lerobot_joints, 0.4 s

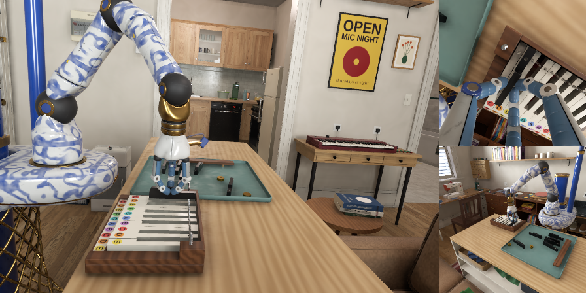R joints 10 30 -33 107 26 54 35, 416 -233 936, -1 11 -99, -2 -99 -11, 9, tips 0 -18 147, 9 6 145, -7 6 145. Torso joints 529. Base. Camera 431 -933 1209, 14 97 -22, 99 -13 8
{"j1.pos": 9.6, "j2.pos": 30.1, "j3.pos": -33.4, "j4.pos": 107.0, "j5.pos": 25.5, "j6.pos": 54.4, "j7.pos": 34.6, "grip.pos": 7, "thumb_x.pos": 0.0, "thumb_y.pos": -17.7, "thumb_z.pos": 146.6, "index_x.pos": 9.2, "index_y.pos": 6.4, "index_z.pos": 144.6, "middle_x.pos": -6.7, "middle_y.pos": 6.4, "middle_z.pos": 145.3, "t1.pos": 529.3, "forward.pos": 0.0, "left.pos": 0.0, "turn_left.pos": 0.0}

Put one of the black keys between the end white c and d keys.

{"j1.pos": 10.7, "j2.pos": 30.6, "j3.pos": -32.3, "j4.pos": 108.9, "j5.pos": 27.4, "j6.pos": 51.2, "j7.pos": 32.5, "grip.pos": 0, "thumb_x.pos": 0.0, "thumb_y.pos": -11.8, "thumb_z.pos": 144.0, "index_x.pos": 7.0, "index_y.pos": 3.3, "index_z.pos": 143.0, "middle_x.pos": -3.3, "middle_y.pos": 2.1, "middle_z.pos": 143.1, "t1.pos": 529.3, "forward.pos": 0.0, "left.pos": 0.1, "turn_left.pos": 0.0}
